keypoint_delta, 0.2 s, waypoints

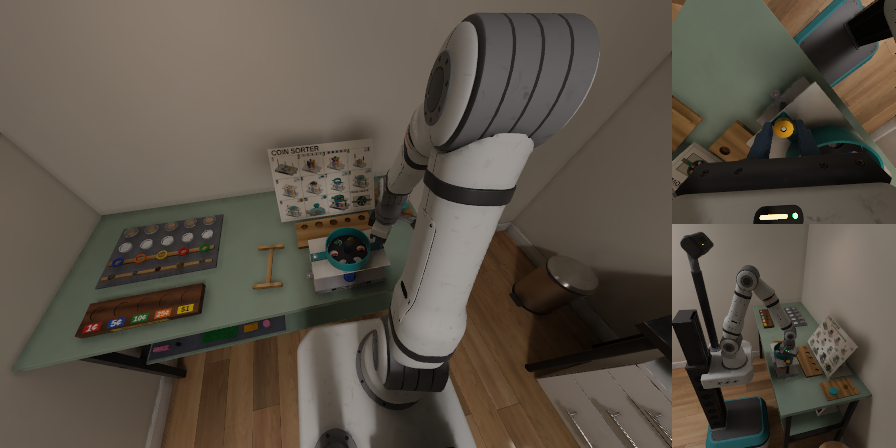R 143 605 423, -1 100 0, -44 -1 -90, 33. Base. Camera 748, 0 77 64, 100 0 0

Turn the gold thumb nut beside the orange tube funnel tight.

R500500500476500505526500495 B500500500
